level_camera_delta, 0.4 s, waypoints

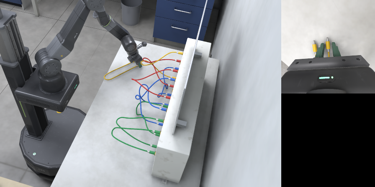R 72 1374 1416, 31 93 21, 57 0 -82, 26. Base. Camera 2190, 5 76 65, 100 -6 0

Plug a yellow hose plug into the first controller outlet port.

R500500500500500500474 B500500500
